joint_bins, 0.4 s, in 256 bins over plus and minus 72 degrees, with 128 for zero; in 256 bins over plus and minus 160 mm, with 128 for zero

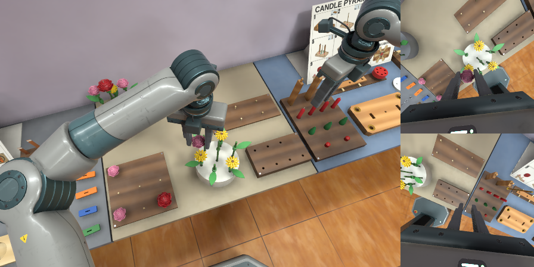R joints 123 51 -110 99 -70 92 26, 592 -344 247, 1 0 -100, 31 -95 0, 26. L joints 99 18 -80 95 100 -102 50, 582 23 216, -1 1 -100, -49 -87 0, 40. Torso joints 598. Base. Camera 298 90 793, 47 -12 -88, -29 -96 -2

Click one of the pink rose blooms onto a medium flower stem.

128 128 128 128 128 128 128 52 134 110 120 111 132 135 127 63 128 128 128 128
